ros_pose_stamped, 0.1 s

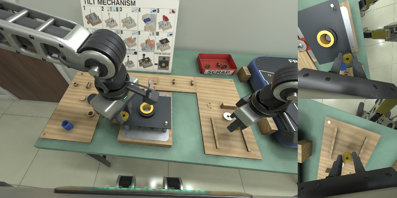R 296 -281 58, 0 0 -100, -44 90 0, 29. L 291 81 121, 0 0 -100, -85 53 0, 28. Base. Head 2 55. Camera 112 2 464, 57 2 -82, 3 -100 0
right_pose: {position: {x: 0.2955, y: -0.2813, z: 0.0578}, orientation: {x: -0.227, y: 0.974, z: 0.001, w: 0.000}}
right_gripper: {position: 0.0288}
left_pose: {position: {x: 0.2911, y: 0.0806, z: 0.1214}, orientation: {x: 0.484, y: -0.875, z: -0.002, w: 0.000}}
left_gripper: {position: 0.0281}
base: {forward: 0.0000, left: 0.0000, turn_left: 0.000}
head: {pan: 0.028, tilt: 0.960}

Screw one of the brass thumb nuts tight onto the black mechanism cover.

right_pose: {position: {x: 0.2953, y: -0.2813, z: 0.0579}, orientation: {x: -0.227, y: 0.974, z: 0.001, w: 0.000}}
right_gripper: {position: 0.0000}
left_pose: {position: {x: 0.2912, y: 0.0807, z: 0.1219}, orientation: {x: 0.496, y: -0.868, z: -0.002, w: 0.000}}
left_gripper: {position: 0.0000}
head: {pan: 0.030, tilt: 0.958}
